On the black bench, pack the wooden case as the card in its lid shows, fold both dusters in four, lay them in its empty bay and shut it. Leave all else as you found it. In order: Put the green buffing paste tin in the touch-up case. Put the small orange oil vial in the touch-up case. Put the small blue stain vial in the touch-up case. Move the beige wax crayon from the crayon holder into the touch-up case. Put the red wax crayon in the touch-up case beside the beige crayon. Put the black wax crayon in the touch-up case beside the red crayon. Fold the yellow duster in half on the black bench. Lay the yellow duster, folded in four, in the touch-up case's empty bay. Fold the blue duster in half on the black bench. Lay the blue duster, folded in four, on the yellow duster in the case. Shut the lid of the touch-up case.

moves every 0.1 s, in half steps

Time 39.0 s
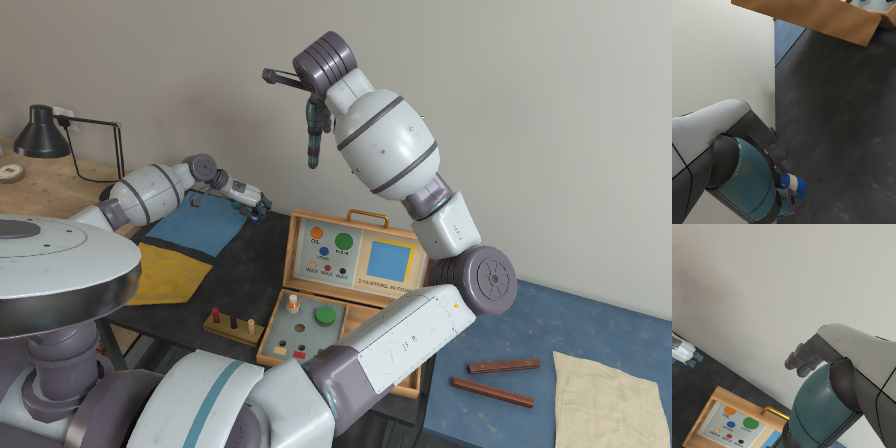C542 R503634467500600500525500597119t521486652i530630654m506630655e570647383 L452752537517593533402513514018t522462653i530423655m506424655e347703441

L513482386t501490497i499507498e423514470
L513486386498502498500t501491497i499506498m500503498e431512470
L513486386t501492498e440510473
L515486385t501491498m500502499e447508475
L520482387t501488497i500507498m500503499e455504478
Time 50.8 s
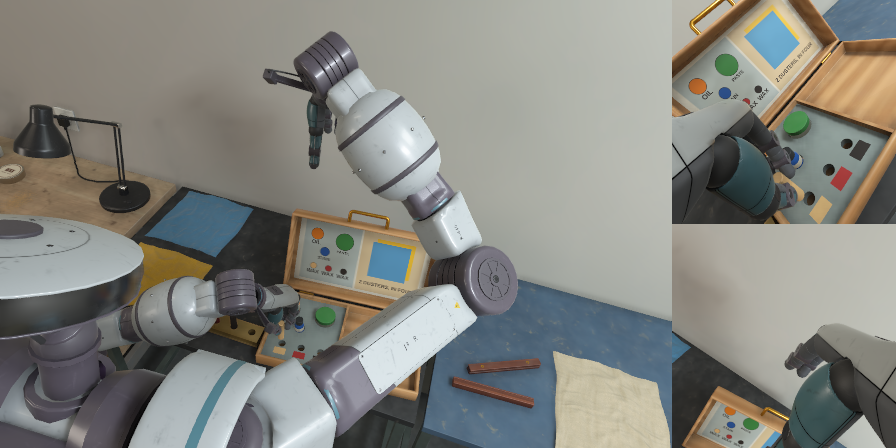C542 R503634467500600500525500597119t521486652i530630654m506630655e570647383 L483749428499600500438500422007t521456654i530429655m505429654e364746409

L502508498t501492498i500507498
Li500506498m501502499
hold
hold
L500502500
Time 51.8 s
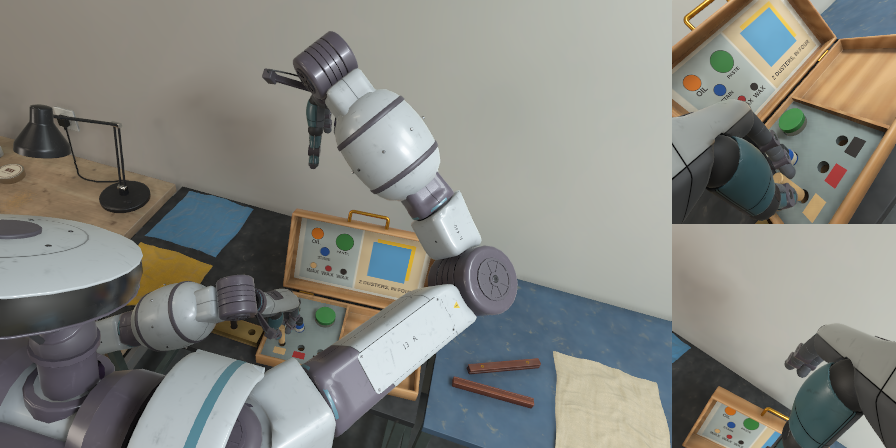C542 R503634467500600500525500597119t521486652i530630654m506630655e570647383 L484752427500600500438500422007t521457654i530429655m506429654e364747407

L501512496
L502512498
L500512500
L500512502
L500512500
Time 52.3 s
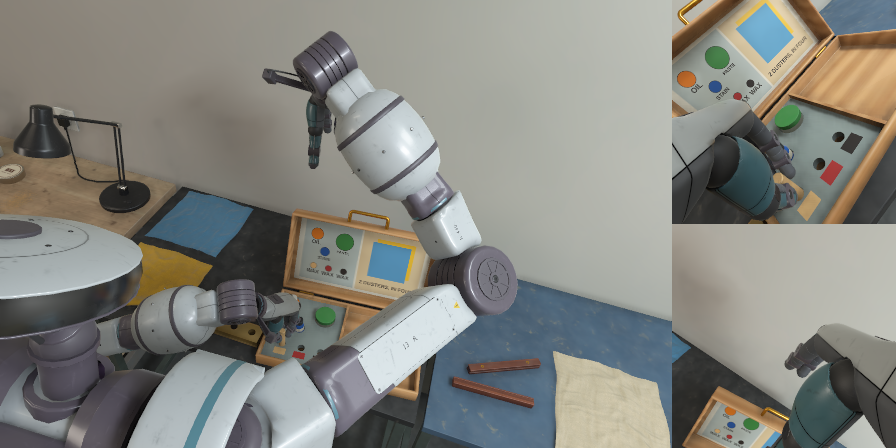C542 R503634467500600500525500597119t521486652i530630654m506630655e570647383 L484755427500600500438500422007t521457654i530429655m506429654e363748406

L500512500
L498512500
L498512502
L500510500
hold
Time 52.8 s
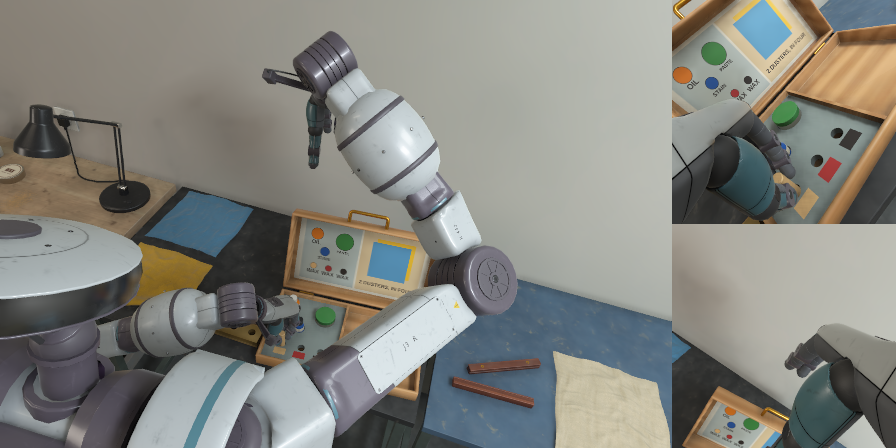C542 R503634467500600500525500597119t521486652i530630654m506630655e570647383 L484757427500600500438500422007t521457654i530429655m506429654e362749405

L500500500t502491497i499507498
Lt502490497
hold
hold
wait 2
Lt500504500i500497500m500497500
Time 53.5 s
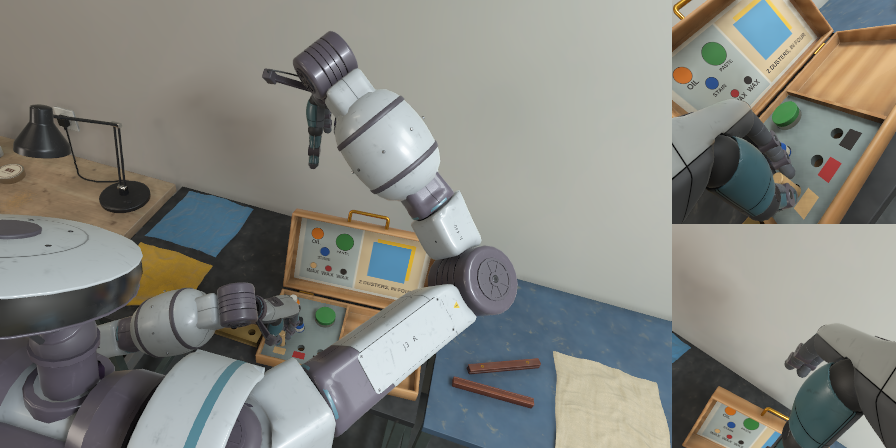C542 R503634467500600500525500597119t521486652i530630654m506630655e570647383 L484757427500600500438500422007t521456653i530429655m506429654e362749405

Lt500503499i499497500
Lt501502499m501497500
Lt500504500i499497500m501497500
Li499497500m501497500
Li500497500m500497500
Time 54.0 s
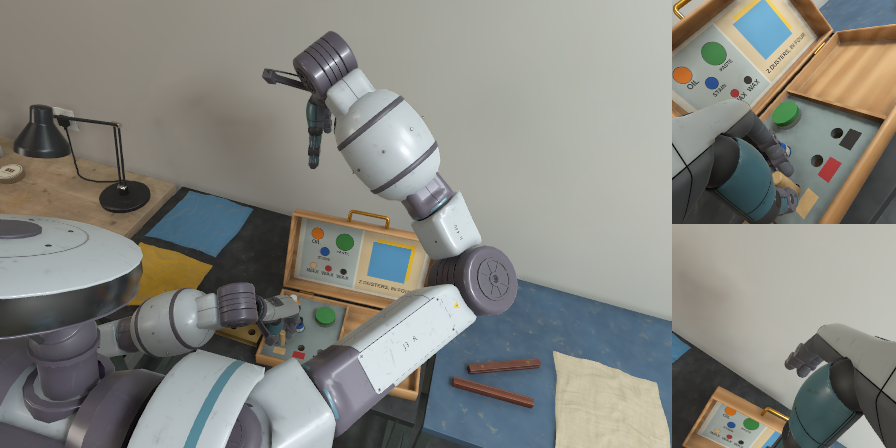C542 R503634467500600500525500597119t521486652i530630654m506630655e570647383 L484757427500600500438500422016t521461653i529424655m507425654e362749405

Lt499501500i500497500m499497500
Li501497500
Li501497500m499499500
Li501497500
Li500497500
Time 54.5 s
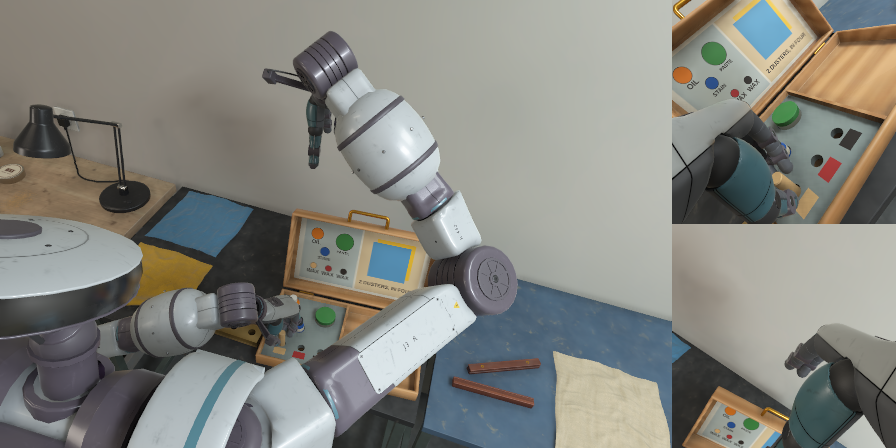C542 R503634467500600500525500597119t521486652i530630654m506630655e570647383 L484757427500600500438500422021t520462653i530420655m506422654e362749405

Li500497500
Lt500499500i500497499
Li500497499
Li500497500
L498488500t501506500i500500501m500495500
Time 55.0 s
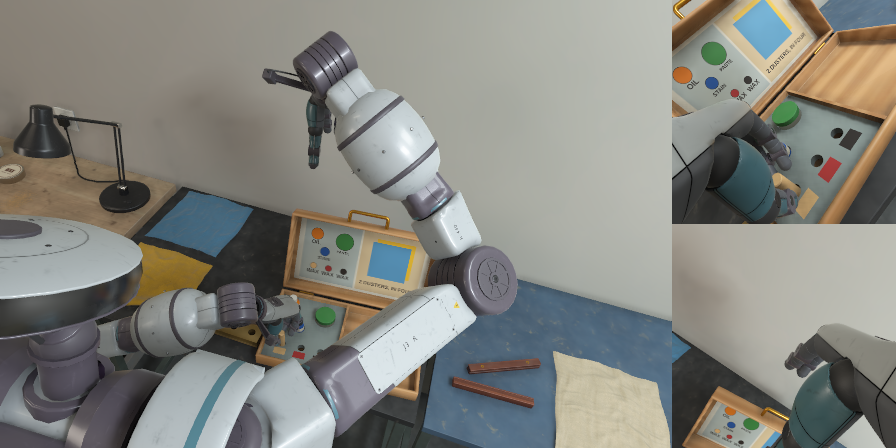C542 R503634467500600500525500597119t521486652i530630654m506630655e570647383 L484757427500600500438500422022t520461653i530415654m506422654e362749405

L494468501t501509500i500498500m500491500
L475448509t501512500i500495500m500489500
L444442518t500510500i500493500m500490500
L414450530m500494500
L395468536e404474508
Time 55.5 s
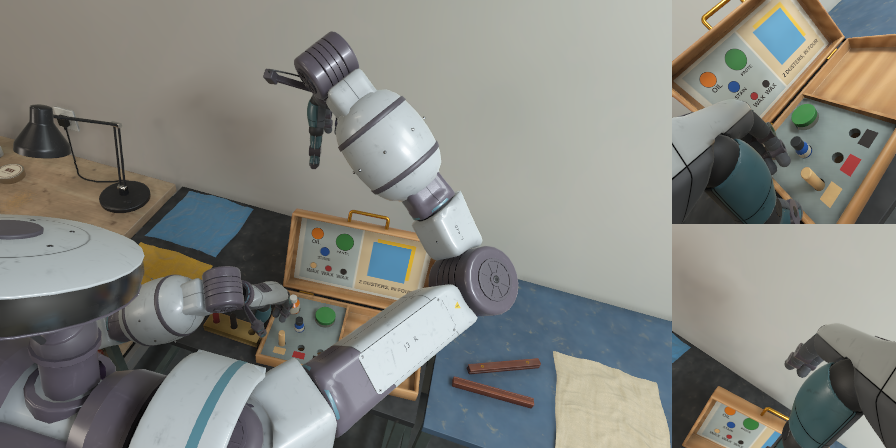C542 R504634467500600500525500597119t521486652i530630654m506630655e570647383 L474746430500600501438500422045t521475653i530409655m506409654e356746408

L389484539e387474497
L387494539e382470487
L391500537498498500500e380470480
L395506536
L410510531
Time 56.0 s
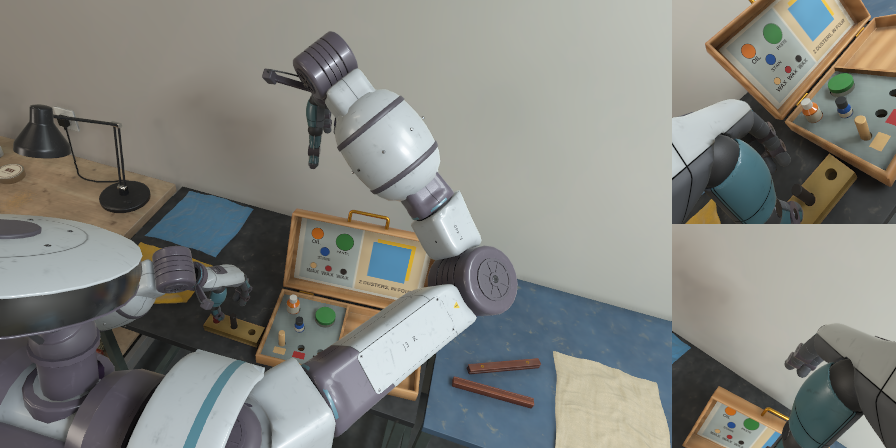C542 R503634467500600500525500597119t521486652i530630654m506630655e570647383 L447745439500600500438500421047t521476653i530408655m506408654e327738404

L433518523
L462518513500500500500
L485512507
hold
hold
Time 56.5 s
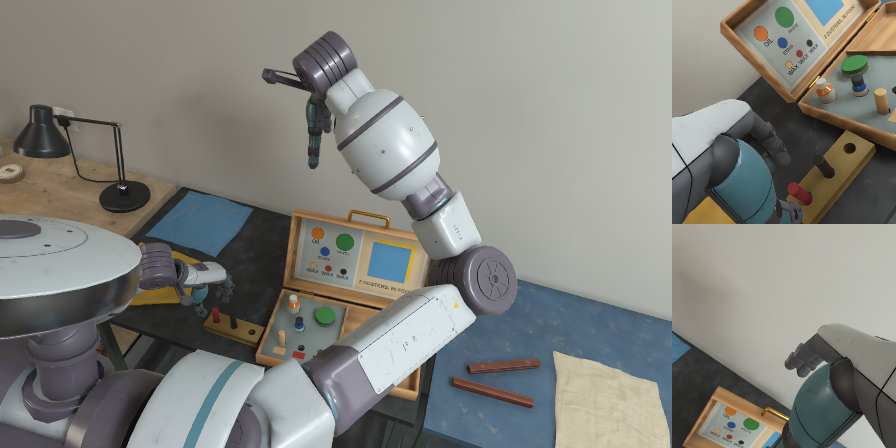C542 R503634467500600500525500597119t521486652i530630654m506630655e570647383 L437747443500600500438500421047t521476653i530408655m506408654e316735400

hold
L500514498t500498500i500502500m500501500
L502528498t500495500i500505500m500505500
L502540498i500505500
L502540500t500496500i500505500m500504500
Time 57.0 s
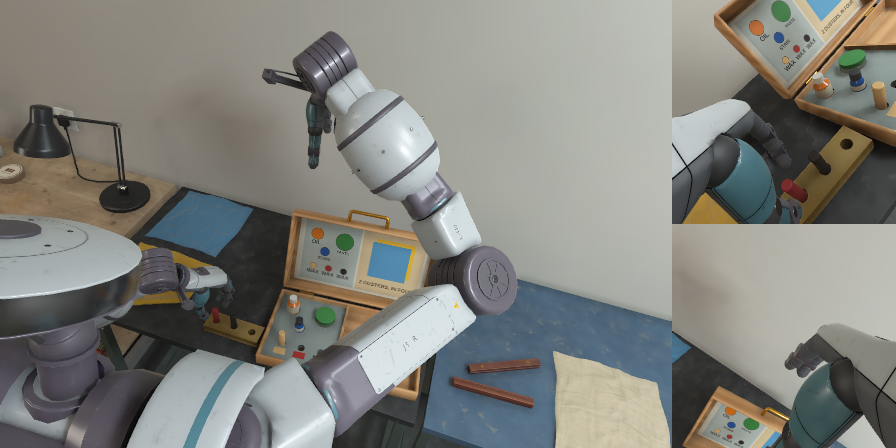C542 R503634467500600500525500597119t521486652i530630654m506630655e570647383 L438752442500600500438500421039t521472653i530413655m506412654e316736398

L500532500t500496500i500505500m500505500
L500522500i500505500
L500510500t500497500i500505500m500504500
L500504500t500496500i500505500m500505500
Li500505500
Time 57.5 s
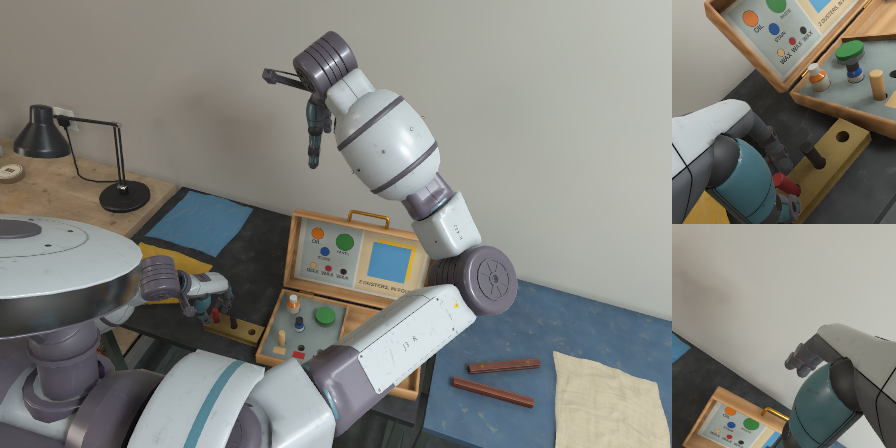C542 R503634467500600500525500597119t521486652i530630654m506630655e570647383 L438757442500600500438500421028t521467653i529420655m506418654e315737396

Lt500496500i500506500m500505500
Lt500496500i500506500m500505500
Lt500496500i500506500m500505500
Lt500496500i500506500m500505500
Lt500496500i500506500m500505500
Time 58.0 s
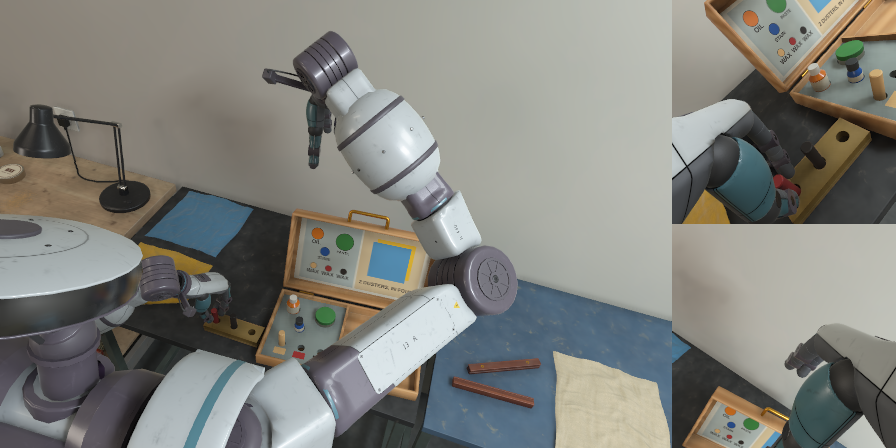C542 R503634467500600500525500597119t521486652i530630654m506630655e570647383 L438757442500600500438500421014t522461653i529429655m506426654e315737395

Lt500496500i500506500m500505500
Lt500501500i500502499m500505500
Lt500501500m500505500
Lm500505500
Lt500493499i500504500m500499500
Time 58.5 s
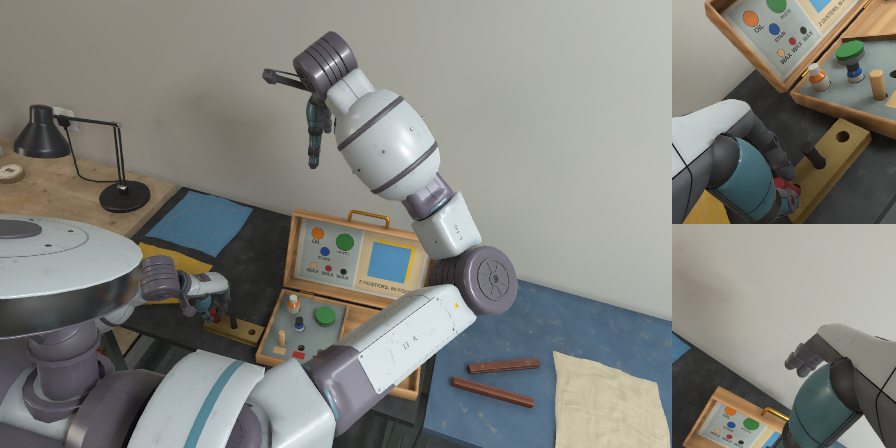C542 R503634467500600500525500597119t521486652i530630654m506630655e570647383 L438757442500600500438500421010t521462654i530432654m506432655e315737396

Lt501489498i500507499m500499499
Lt500492498i500505499
L500490500t500493498i500506498m500502499
L500468500t501492498i500507498m500503499
L504438499
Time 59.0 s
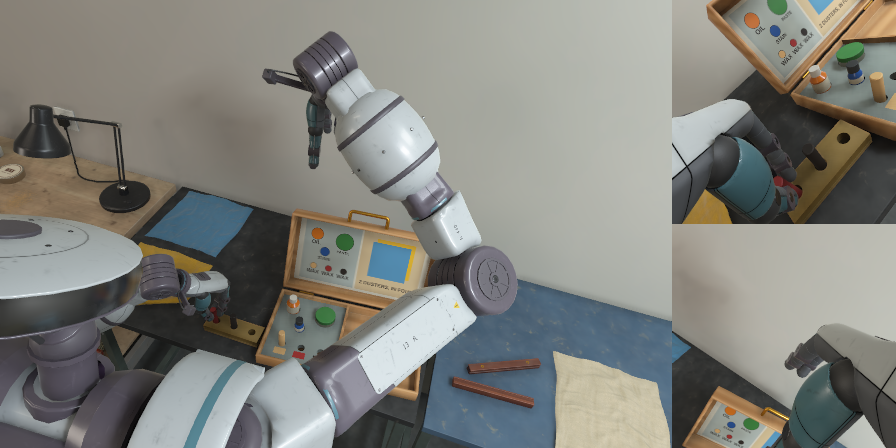C542 R503634467500600500525500597119t521486652i530630654m506630655e570647383 L438754442500600500438500421007t521459653i530433655m506431655e315737397

L512412500e530480551
L532402498i499506497
L557410500t501491497i499507497
L585436496t502490497m501503498
L603464497t502489497i500508497
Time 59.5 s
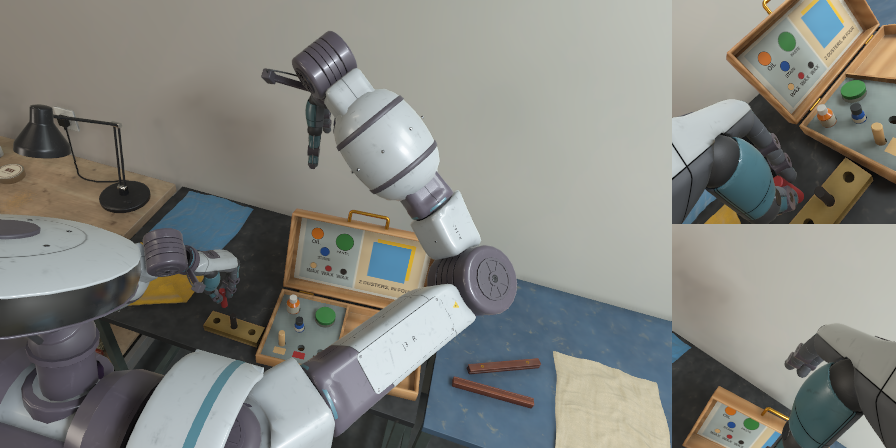C542 R503634467500600500525500597119t521486652i530630654m506630655e570647383 L445735442501600500438500421007t521459653i530433655m505431655e331735411

L613490493
L616506489
L615512483e610510520
L611516473
L605516462
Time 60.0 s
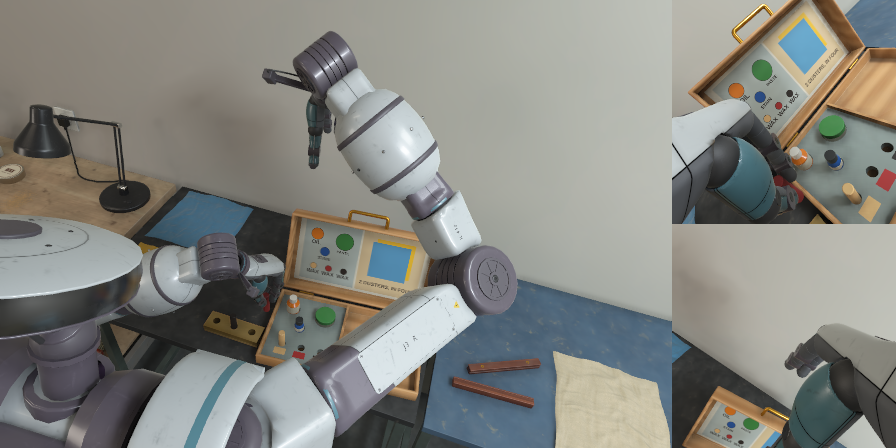C542 R503634467500600500525500597119t521486652i530630654m506630655e570647383 L476734439500600500439500421006t521459653i531434655m506431654e361738418

L600518447
L589526441e571500501
L573546442e542492508
L547558459e516500501
L522562478
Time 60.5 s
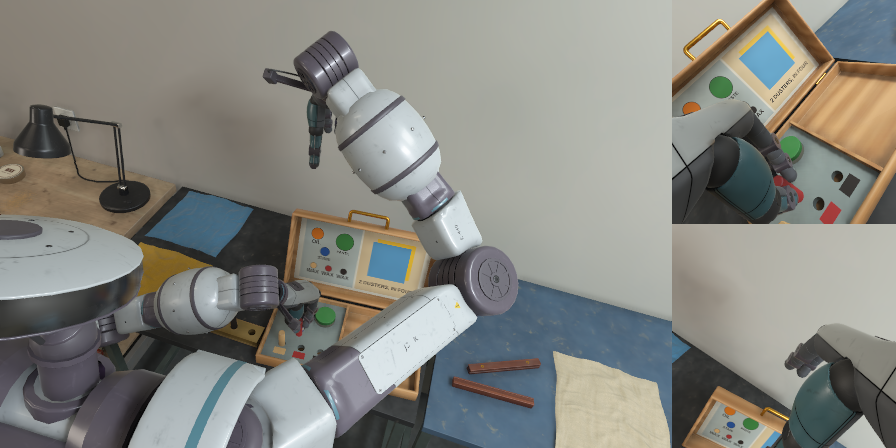C542 R504634466500600500525500597119t521486652i530630654m506630655e570647383 L497743426499600500439500421006t521459653i531434655m506431654e377739418

L505542493
L498522498
hold
L500500500500502500500
hold
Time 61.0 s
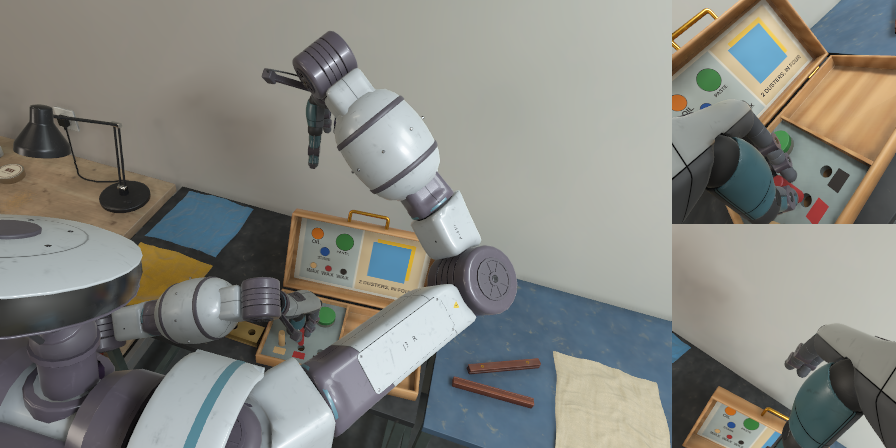C542 R503634467500600500525500597119t521486652i530630654m506630655e570647383 L497749425500600500438500421006t521459653i531434655m506431654e376741416

L500500502
hold
L500506498t503490498i499508497
L501510496
L501512496
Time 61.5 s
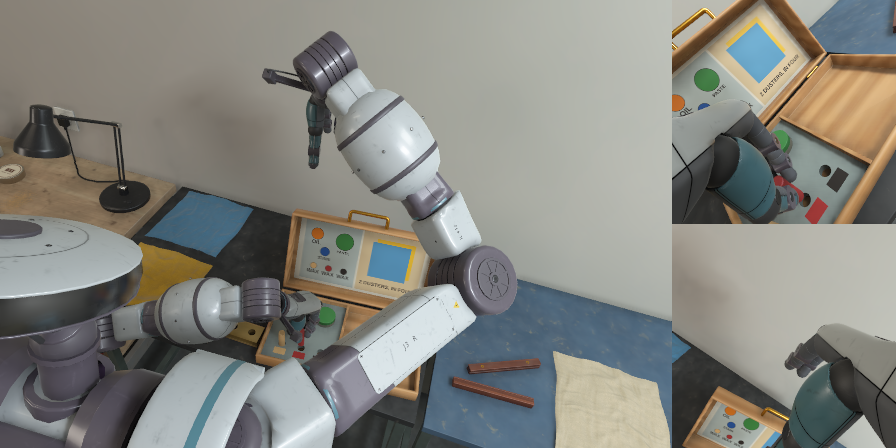C542 R503634467500600500525500597119t521486652i530630654m506630655e570647383 L497750425500600500438500422007t522459653i530434655m506431654e375741415

L501510496
L501512496
L501512496
L500512498
L500512500
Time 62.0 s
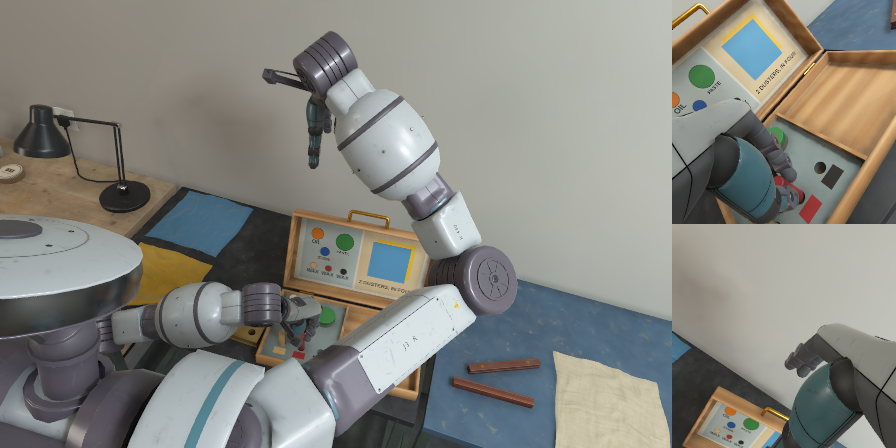C542 R503634467500600500525500597119t521486652i530630654m506630655e570647383 L498753424500600500438500422007t522459653i530434655m506431654e375742414

L500514500
L500512500
L500512500
L500512500
L500512500
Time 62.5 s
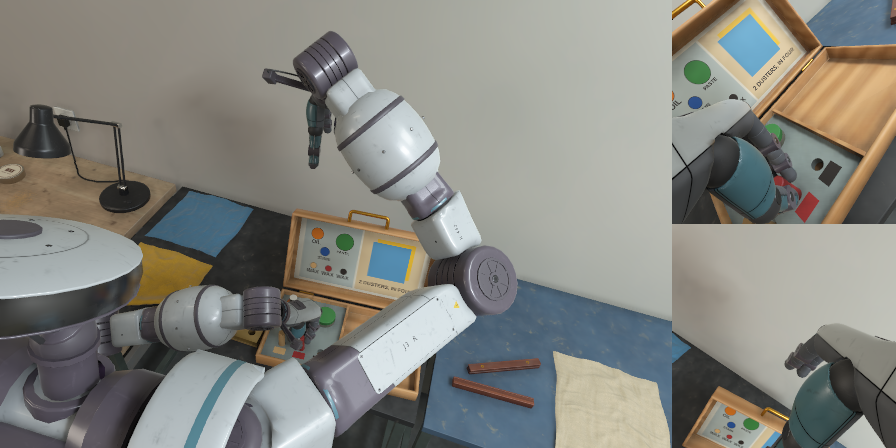C542 R503634467500600500525500597119t521486652i530630654m506630655e570647383 L498756424500600500438500422007t522459653i530434655m506431654e374743413

L500512500
hold
L500500500
hold
hold
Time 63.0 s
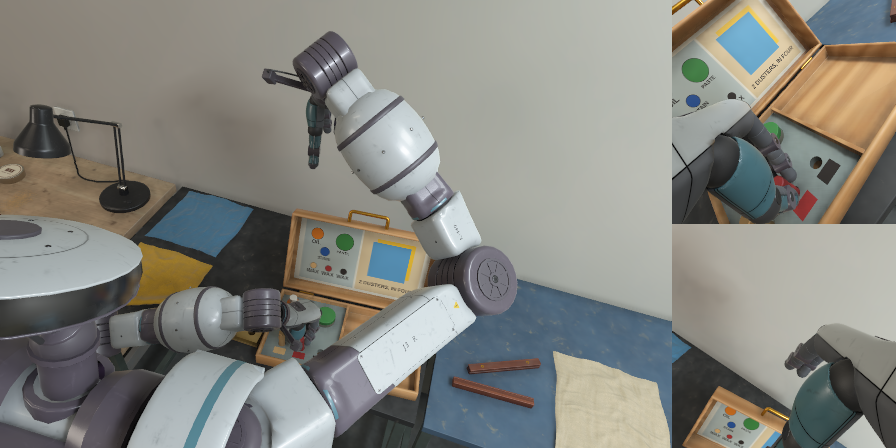C542 R503634467500600500525500597119t521486652i530630654m506630655e570647383 L497757424500600500438500422007t522459653i530434655m506431654e373744412

hold
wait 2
Lt501499499i500500499m500497500
Lt500504500i499497501
Lt501504500m501497500
Lt501505500i499497500m501497500
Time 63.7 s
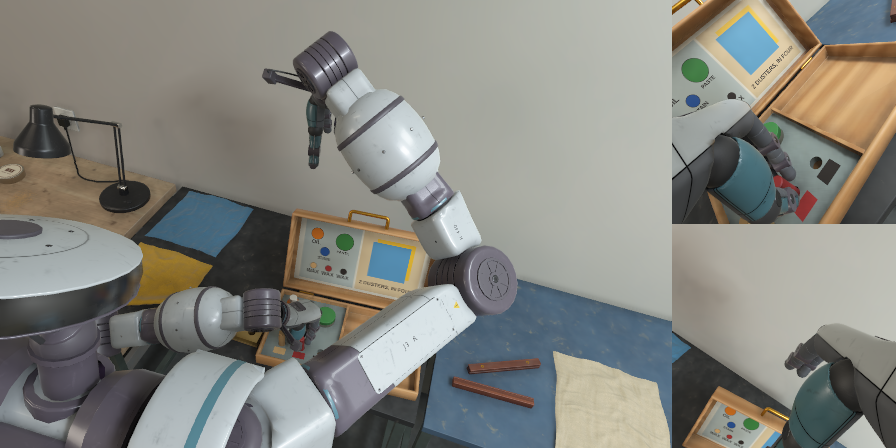C542 R503634467500600500525500597119t521486652i530630654m506630655e570647383 L498757424500600500438500422012t522462653i530431656m506428654e373744412

Lt500505500i499497500m501497500
Lt499503500i500497500m500497500
Lt499500500i500497500m499498500
Li501497500
hold
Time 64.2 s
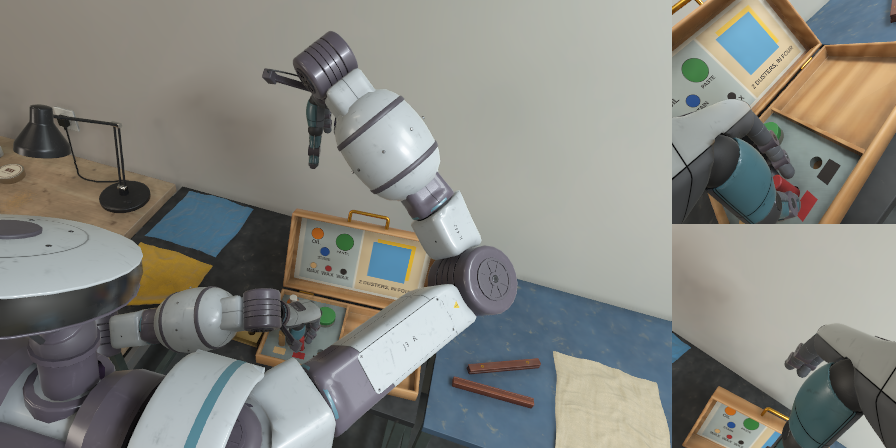C542 R503634467500600500525500597119t521486652i530630654m506630655e570647383 L498757424500600500438500422019t522465653i529427655m506424654e373744412

Li500497500
Li500497500
Li500497500
Li500497500
L498488500i500496499m500495500
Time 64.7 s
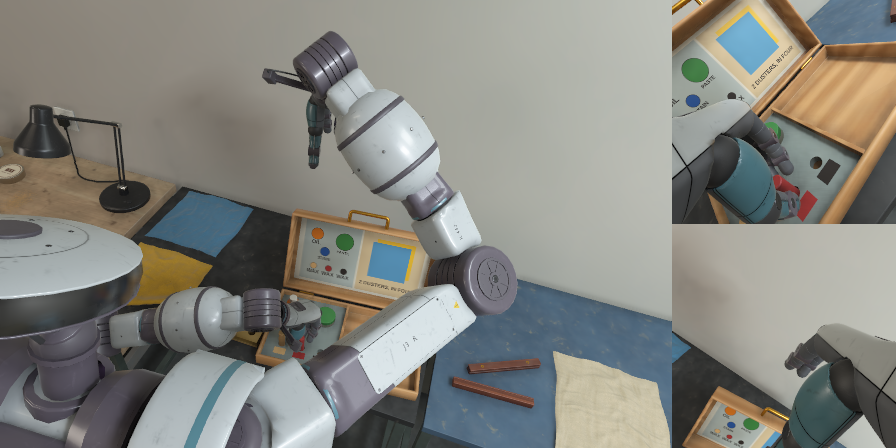C542 R503634467500600500525500597119t521486652i530630654m506630655e570647383 L498757424500600500438500422021t522465653i530422655m506424654e373744412

L494466501t500504500i500493499m500491500
L475448507t500507500i500490500m500489501
L442442517t500510500i500489500m500489500
L412452529m500492500e426480518
L392468534e401480512
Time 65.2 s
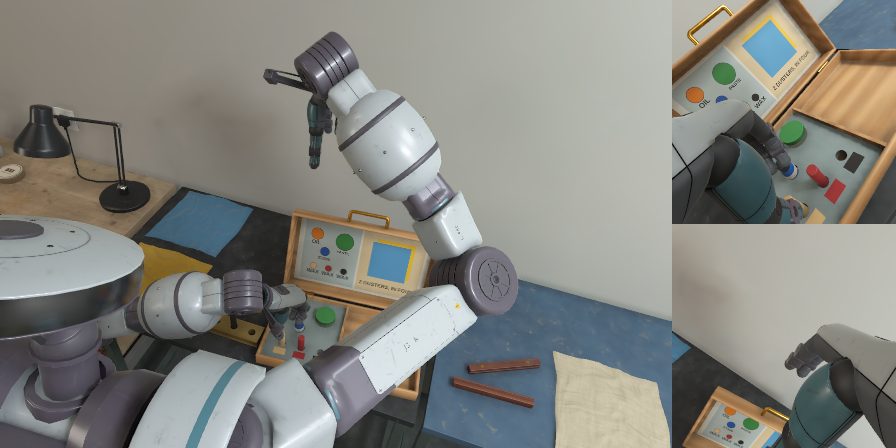C542 R504634467500600500525500597119t521486652i530630654m506630655e570647383 L485745428500600500438500422045t521474653i530409654m506409654e367740416

L387486535e387482503
L386496533e380482492
L388500533e379478486
L392504534e380474480
L407514527e396478477
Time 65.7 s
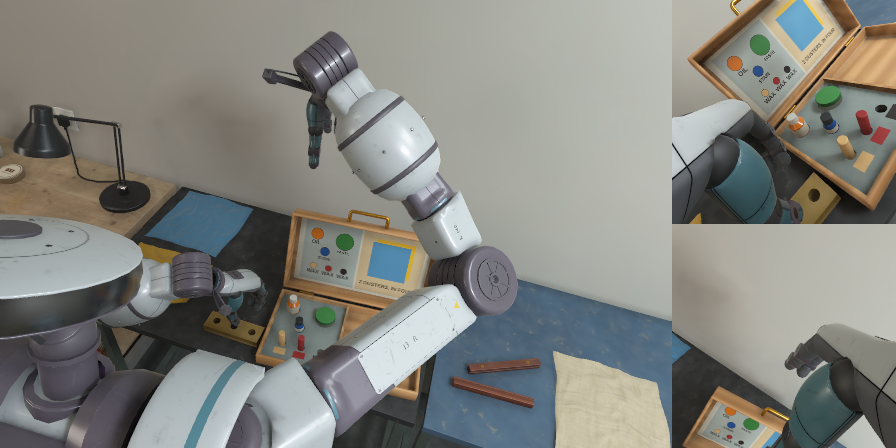C542 R503634467500600500525500597119t521486652i530630654m506630655e570647383 L460744435500600500438500422046t521475653i530409654m506408654e337735413

L433520521e423484478
L462518513e454490482
L485512505e480496491
L498502502500498500500
hold
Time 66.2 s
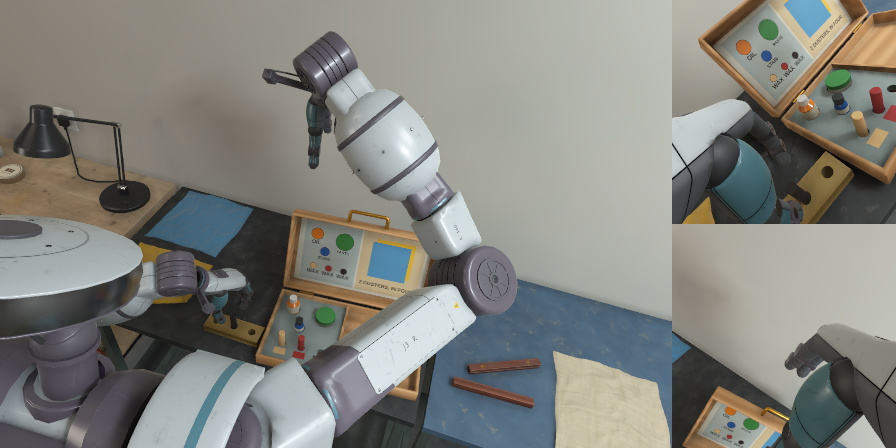C542 R503634467500600500525500597119t521486652i530630654m506630655e570647383 L450748438500600500438500421046t521475653i530409654m506408654e325733410

hold
L500512500t500497500i500501500m500501500
L500526498t500494500i500504500m500505500
L500538498
L500540500t500495500i500504500m500505500
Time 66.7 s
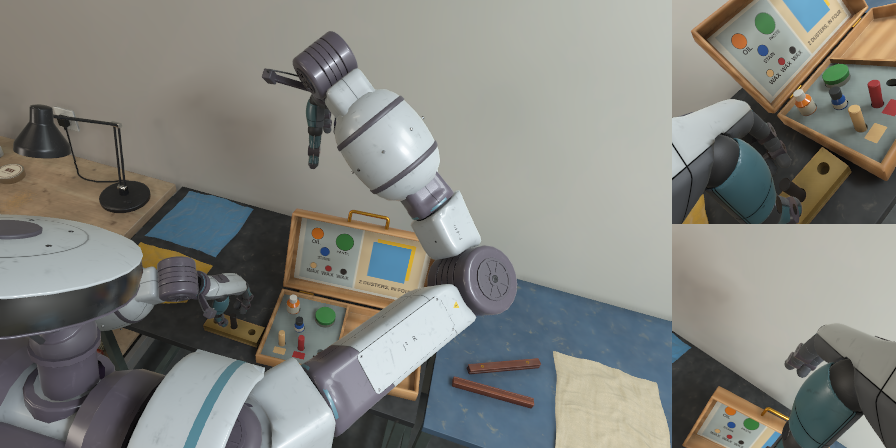C542 R503634467500600500525500597119t521486652i530630654m506630655e570647383 L450753438500600500438500421037t522470653i530412654m506413654e325734408

L500534500t500496500i500504500m500505500
L500524500t500496500i500504500
Lt500496500i500504500m500504500
Lt500496500i500504500m500505500
Lt500496500i500504500
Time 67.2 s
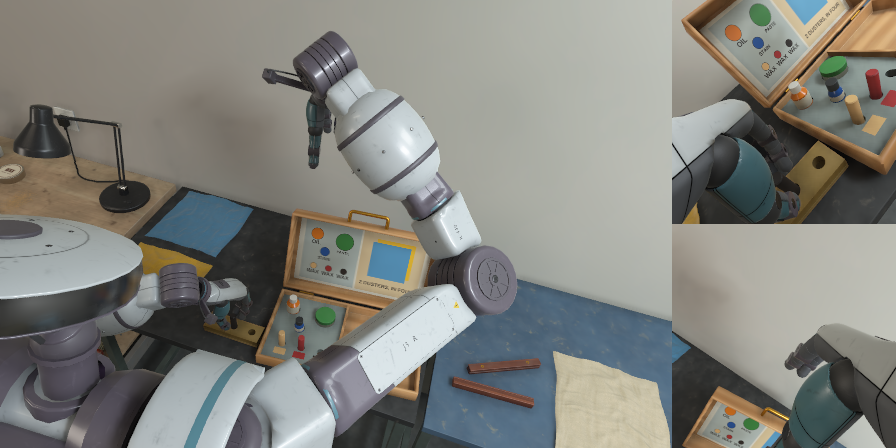C542 R503634467500600500525500597119t521486652i530630654m506630655e570647383 L450757438500600500438500421025t522464653i530418654m506419654e324736405

Lt500496500i500504500m500505500
Lt500496500i500504500m500505500
Lt500496500i500504500
Lt499496500i500505500m500505500
Lt499496500i500505500m499505500
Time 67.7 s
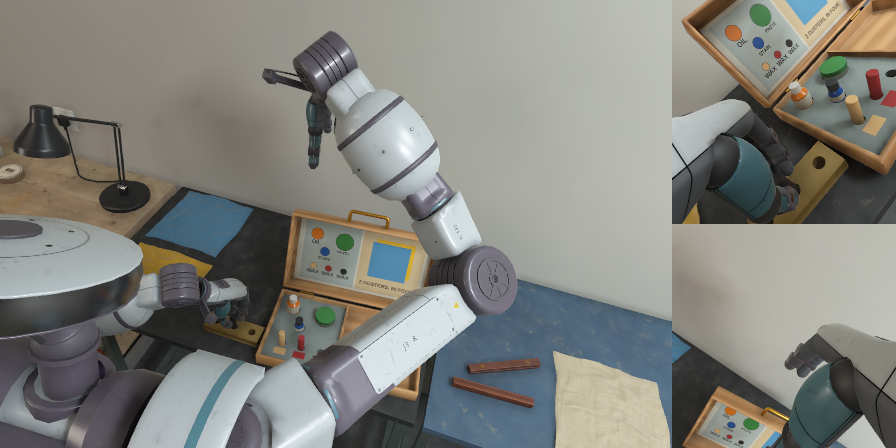C542 R503634467500600500525500597119t521486652i530630654m506630655e570647383 L450757438500600500438500421012t521458653i529425655m506426654e324736405

Lt500496500i500505500m499505500
Lt500500499i500505500m499500500
Lt500501500i500505500m500499500
Lt500495499i500502499m501502499
Lt501490498i500503498m501504499
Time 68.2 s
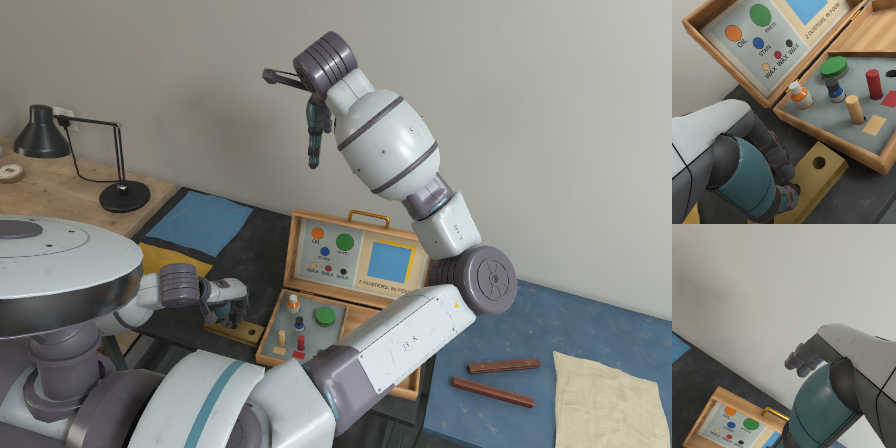C542 R503634467500600500525500597119t521486652i530630654m506630655e570647383 L450757438500600500438500421009t521458653i530429655m506428654e324736406

Lt501492498i500500499m500503499
Lt501493498i500502499
L502490500t501493498i500504499m500503499
L502470500
L513446492
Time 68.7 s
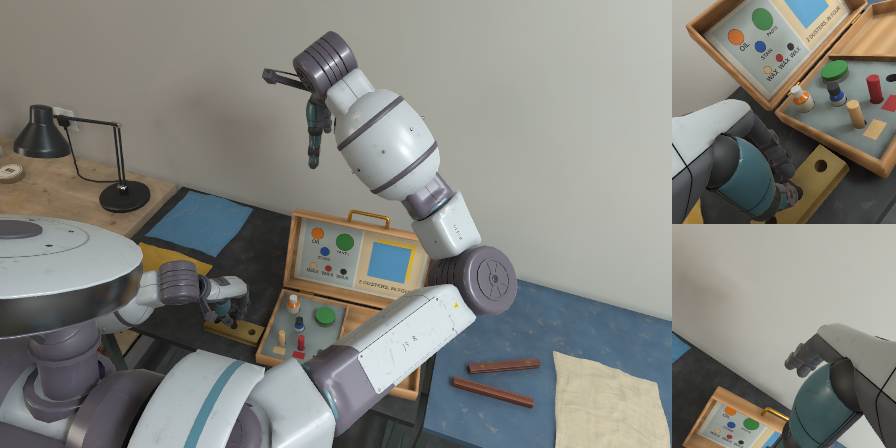C542 R503634467500600500525500597119t521486652i530630654m506630655e570647383 L450753438500600500438500421007t522456653i530428655m506428655e324735406

L527428481e548490540
L551428466t500493498i500505498
L571440454
L585460445
L594474446i500504499
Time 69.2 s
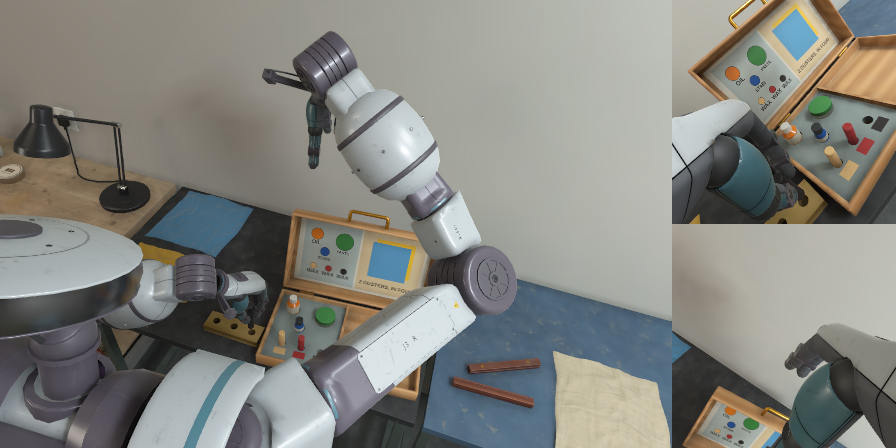C542 R503634467500600500525500597119t521486652i530630654m506630655e570647383 L466739428500600500438500421007t521456653i530429654m506428655e344737415

L599480453e624510520
L603482463t501491497i499505498m500504498e624502520
L605480474t501490497i499506498m500505498e621494518
L607482484500502500500e611476530
L609488494t501492498i500505499e591440554
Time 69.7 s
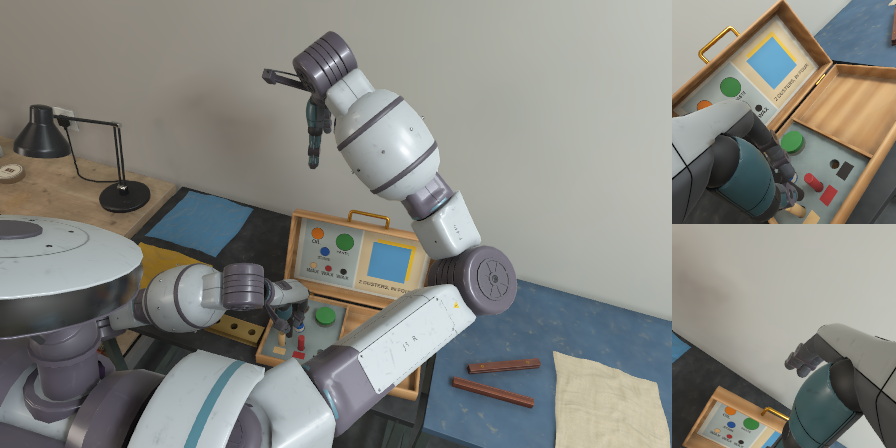C542 R503634467500600500525500597119t521486652i530630654m506630655e570647383 L492734421500600500438500421007t522456653i530428654m505429655e374736420

L604502503t501491497i500506498m501504498e575432555
L589530506t501490497e558462526
L566560504e533504494
L539570503e509522480
L514564501e490524481
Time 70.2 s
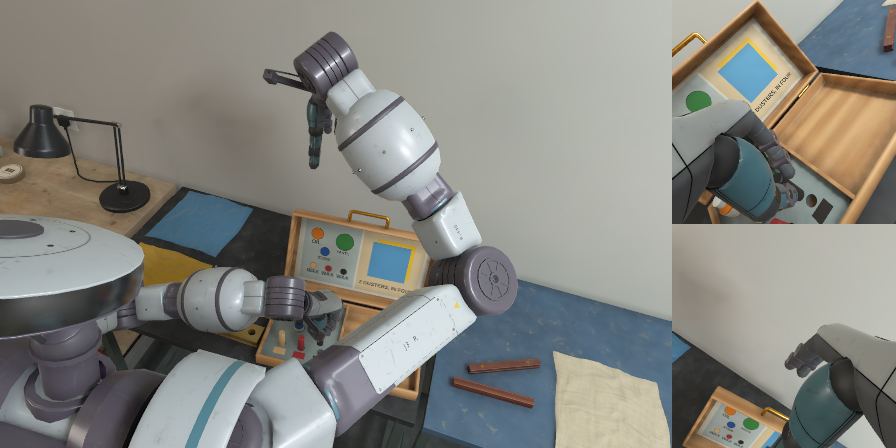C542 R503634467500600500525500597119t521486652i530630654m506630655e570647383 L510745422499600500438499422007t522456653i530429654m506429654e388730425

L502542502e485516486
L498524500
Lt500494499i500503499m500503499
L498502500
Lt500493498
